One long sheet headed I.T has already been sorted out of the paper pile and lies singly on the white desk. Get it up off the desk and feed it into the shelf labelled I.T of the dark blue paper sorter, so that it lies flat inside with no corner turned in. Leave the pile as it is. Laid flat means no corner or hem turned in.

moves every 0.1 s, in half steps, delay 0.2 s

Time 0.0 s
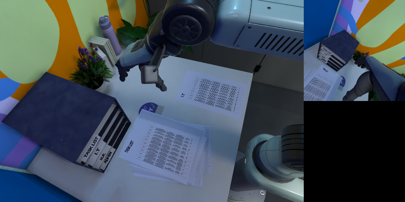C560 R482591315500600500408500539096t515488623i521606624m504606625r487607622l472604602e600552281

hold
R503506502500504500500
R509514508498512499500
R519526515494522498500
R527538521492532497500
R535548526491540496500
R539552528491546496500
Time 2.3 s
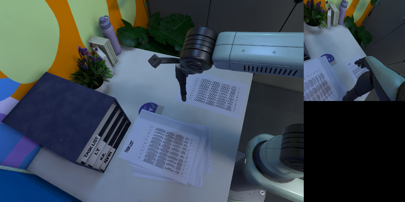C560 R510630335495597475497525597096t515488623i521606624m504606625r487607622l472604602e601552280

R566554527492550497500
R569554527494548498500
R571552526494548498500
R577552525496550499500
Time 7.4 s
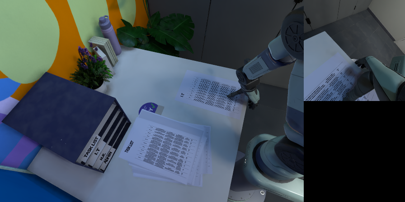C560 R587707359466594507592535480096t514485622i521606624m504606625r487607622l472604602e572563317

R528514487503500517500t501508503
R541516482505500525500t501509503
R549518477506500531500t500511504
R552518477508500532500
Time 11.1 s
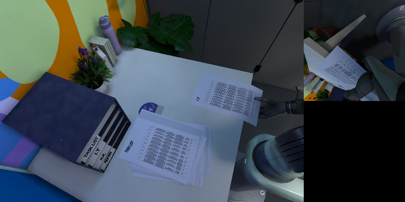C560 R598704352405486527487599504074t515502624i521590626m504592625r488593622l472595607e678599300

Rt500511500i500488500m500488500r500488500l500489500
Rt500509500i500488500m500488500r500488500l500490500
Rt500509500i500487500m500488500r500488500l500489500
Rt500509500m500488500r500488500l500489500
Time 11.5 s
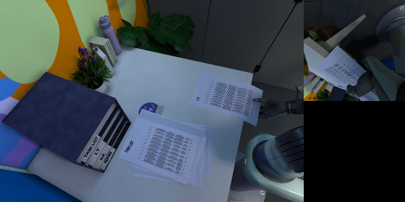C560 R598704352405486527487599504044t515517624i521576626m504576625r488577622l473579609e678599300

Rt500510500i500493500m500494500r500494500l500490500
Rt500502499i500496499m500499499r500496500
Rt501513496i500490497m500496498
Rt500501500i500498500m500499500
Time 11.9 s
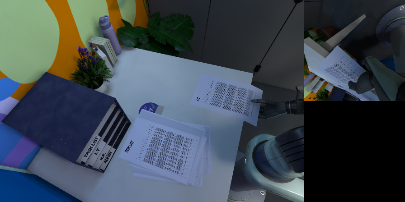C560 R598704352405486527487599504020t515528625i521563626m504562626r488563622l473566609e678599300

Rt501513497i500494498m500496499
Rt502520492i499490496m500494498r500494500l500495500
Rt500499500i500499500m500500501r500495500
Rt499491503i500507502r500501500l500500499
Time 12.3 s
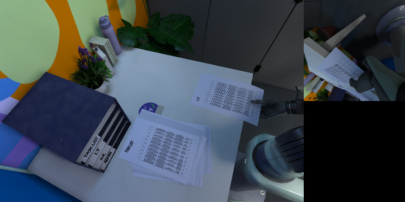C560 R598704352405486527487599504009t515535623i521558625m504561625r488562622l473563609e678599300

Rt499488505i500508503l500503500
Rt500494502i500505501l500504500
Rt500499501i500501500
hold
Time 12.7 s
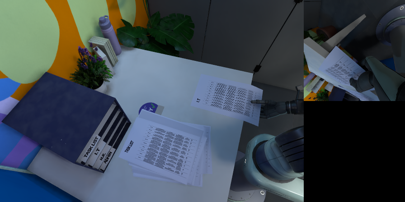C560 R598704352405486527487599504012t515534624i521560625m504560625r487560622l473561609e678599300

Rt500501500
Rt500506500i500496500m500495500r500494500l500495500
R500498500499500494500t500507500m500494500
R501494498497500486500i500495500m500494500r500494499l500495500
R501490498494500477500t500506500i500495500m500494500r500494499l500494500
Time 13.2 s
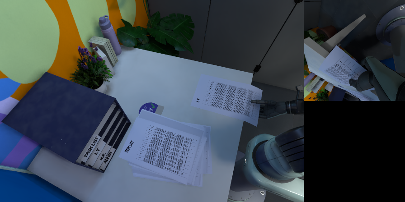C560 R598704352405486527487599504009t515535625i521559625m504558626r487559622l472561609e678599300

R503486499491500467500t500506500i500495500m500494500r500494500l500495500
R503482499490500462500t500507500i500495500m500494500l500494500
R503480499487500458500i500494499m500494499r500495500l500494500
R501480498487500458500t501507499i500493499r500496500
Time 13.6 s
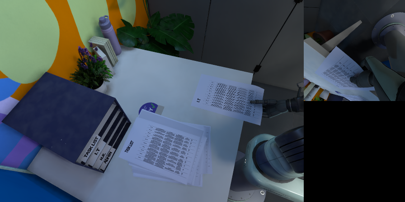C560 R599703352404501527501600500000t515540626i521554626m504552626r487552622l472554609e672590301

R500478500487500458500t501509498i500497499m500496498
R500464500490500464500t501514496i499495498m501495497
R500444500491500470500t501515496i499494498
R497426501495500479500
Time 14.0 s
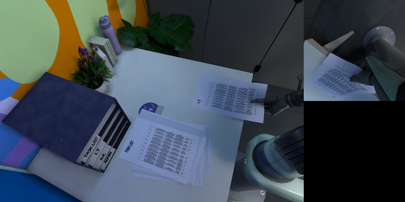C560 R599701352407526526525597493000t515540626i521553626m503550627r487547622l472549610e654573304

R492416502496500485500
R485412504
R477410506
R467408509
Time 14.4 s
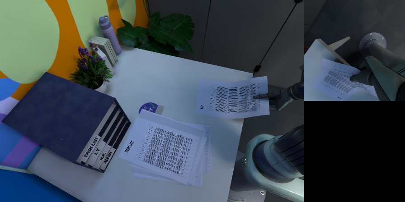C560 R599689352411538526537592489000t515541626i521553626m504550627r487547622l472549609e630559299

R459408511502500504500
R449412514503500509500
R443414517504500512500
R437418518504498515500
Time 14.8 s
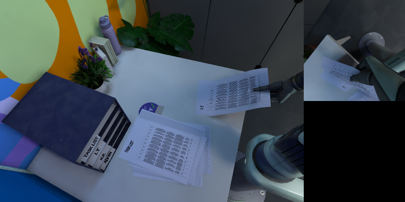C560 R593674353411539526537592489000t515542626i521553626m504550627r487547622l472549609e609552288

R434424519504498515500
R441438516504498512500
R452452514502500511500e458504477
R470470509
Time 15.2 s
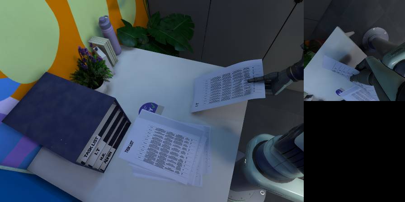C560 R583660356409531526530595491000t515542626i521553626m504550627r487547622l472549609e595552279

hold
hold
hold
R500500500
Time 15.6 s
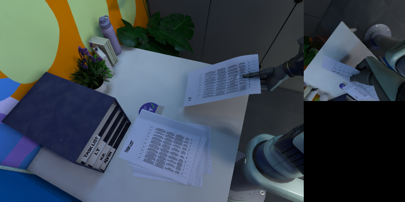C560 R578655358408528527527596492000t515542626i521553626m504550627r487547622l472549609e589552276

hold
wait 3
R480502501502506501500
R457506503502512501500
R425510505502522504500
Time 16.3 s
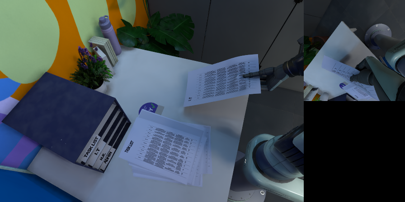C560 R578655358408528527526596492000t515542626i521553626m504550627r487547622l472549609e589552276

R402514506502530504500
R383516506503534507500
R373518506503538507500e469512450
R367518504503540507500e483510457
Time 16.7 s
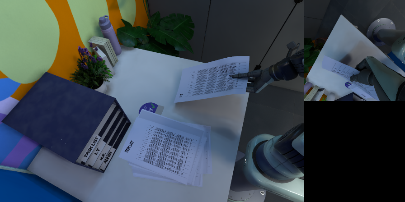C560 R565657359411526538524597490000t515542626i521553626m504551627r487547622l472549609e584553271

R364520502501542506500e497506472
R364520491500540507500e513500487
R366520477502540508500e516496501
R375518452502536508500e496504481
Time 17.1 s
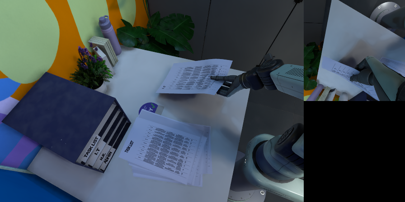C560 R544660361421522557518598487000t515542626i521553626m504551627r487547622l472549609e581555264

R387518429501532506500e476516450
R411514404501526503500e489520427
R434512386501518503500e521516430
R463506376e561506449
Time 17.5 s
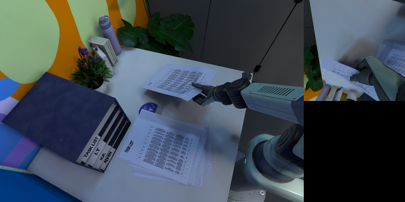C560 R524663354434519573511598485000t515542626i521553626m504551627r487547622l472549609e581555261

R481504374e583500466
R496502377499498502500e594498482
R504500380
R504494382500494500500
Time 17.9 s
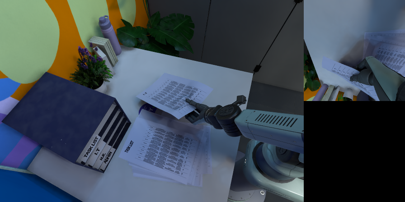C560 R517664334438518577509598485000t515542626i521553626m504551627r487547622l472549609e588557251

R502488383500492500500
R494480383498490499500
R487470383497488498500
R478458382498486496500e568498539
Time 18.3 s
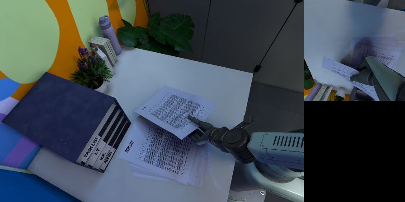C560 R518662314436517575509598485000t515542626i521553626m504551627r487547622l472549609e604557251

R471444386496484495500e556500538
R460430394496480495500
R453418406494478494500
R447410418494476494500e515492561
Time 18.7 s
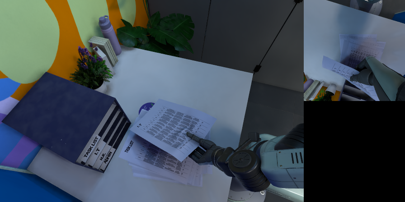C560 R514655295431520569512598484000t515542626i521553626m504551627r487547622l472549609e615556258

R440404431494476491500e502490562
R437402443494476491500
R439404451496476492500
R443412459494478494500
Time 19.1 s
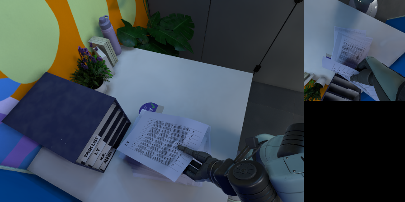C560 R505641281423526558519597483000t515542626i521553626m504551627r487547622l472549609e619555267

R455428467496482495500
R467448478497488498500
R480470487
hold
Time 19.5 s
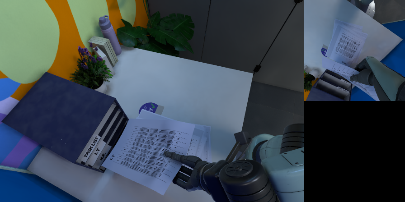C560 R496627274418531548525595482000t515542626i521553626m504551627r487547622l472549609e617554272

hold
R500500500
hold
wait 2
R482504509501500498500
